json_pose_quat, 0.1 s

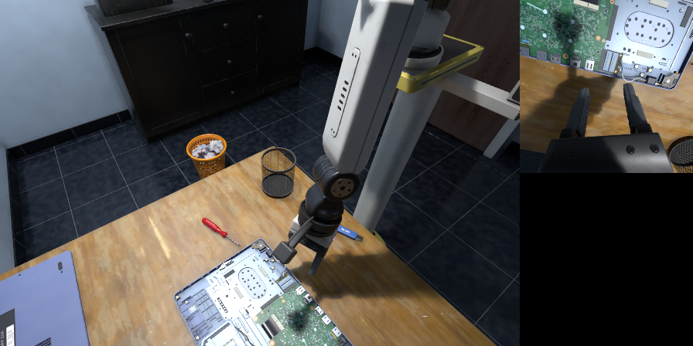R 530 170 60, 30 7 -95, 39 -92 6, 40. Camera 722 338 551, -38 -58 -72, -83 56 -2
{"arm": {"position": [0.530, 0.170, 0.060], "rotation": [0.003, -0.967, -0.199, -0.157], "gripper": 0.040}}

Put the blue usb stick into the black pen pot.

{"arm": {"position": [0.519, 0.169, 0.063], "rotation": [0.015, -0.952, -0.275, -0.133]}}
